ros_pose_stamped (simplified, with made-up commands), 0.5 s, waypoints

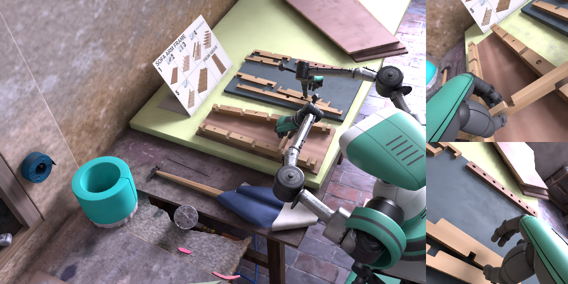R 674 -427 104, 0 -1 -100, 7 -100 1, 40, tips 16 19 124, 24 74 125, 6 74 125, -10 40 66, -22 39 60. L 615 -138 110, 5 -7 -100, -98 -18 -4, 7, tips 15 -35 124, 24 -57 126, 6 -57 125, -10 -43 56, -22 -42 51. Base. Camera -70 985 1445, 49 -50 -71, -79 -60 -12
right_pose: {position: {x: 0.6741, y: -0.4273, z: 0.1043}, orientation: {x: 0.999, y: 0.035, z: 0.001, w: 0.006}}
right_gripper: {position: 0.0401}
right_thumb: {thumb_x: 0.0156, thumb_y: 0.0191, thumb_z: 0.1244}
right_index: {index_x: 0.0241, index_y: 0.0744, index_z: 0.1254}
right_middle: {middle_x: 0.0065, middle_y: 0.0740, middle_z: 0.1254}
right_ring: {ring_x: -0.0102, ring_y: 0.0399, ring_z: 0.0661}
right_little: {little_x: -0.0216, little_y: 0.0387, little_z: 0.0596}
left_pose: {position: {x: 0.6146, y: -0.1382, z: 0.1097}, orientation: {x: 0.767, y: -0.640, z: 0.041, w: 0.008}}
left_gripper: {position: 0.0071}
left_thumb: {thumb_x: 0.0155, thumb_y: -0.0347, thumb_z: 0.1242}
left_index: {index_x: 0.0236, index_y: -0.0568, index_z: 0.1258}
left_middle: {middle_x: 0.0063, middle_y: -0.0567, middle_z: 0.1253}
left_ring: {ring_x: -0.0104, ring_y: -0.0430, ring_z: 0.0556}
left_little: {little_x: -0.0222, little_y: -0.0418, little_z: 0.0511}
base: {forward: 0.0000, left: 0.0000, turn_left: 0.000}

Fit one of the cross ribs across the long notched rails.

right_pose: {position: {x: 0.6741, y: -0.4274, z: 0.1044}, orientation: {x: 0.999, y: 0.035, z: 0.001, w: 0.006}}
right_thumb: {thumb_x: 0.0156, thumb_y: 0.0189, thumb_z: 0.1244}
right_middle: {middle_x: 0.0065, middle_y: 0.0748, middle_z: 0.1254}
right_ring: {ring_x: -0.0102, ring_y: 0.0399, ring_z: 0.0660}
right_little: {little_x: -0.0214, little_y: 0.0386, little_z: 0.0596}
left_pose: {position: {x: 0.6143, y: -0.1383, z: 0.0981}, orientation: {x: 0.767, y: -0.640, z: 0.041, w: 0.009}}
left_gripper: {position: 0.0000}
left_thumb: {thumb_x: 0.0165, thumb_y: -0.0496, thumb_z: 0.1192}
left_index: {index_x: 0.0216, index_y: -0.0467, index_z: 0.1227}
left_middle: {middle_x: 0.0054, middle_y: -0.0506, middle_z: 0.1232}
left_ring: {ring_x: -0.0106, ring_y: -0.0433, ring_z: 0.0553}
left_little: {little_x: -0.0218, little_y: -0.0418, little_z: 0.0512}
base: {forward: -0.0001, left: 0.0000, turn_left: 0.000}
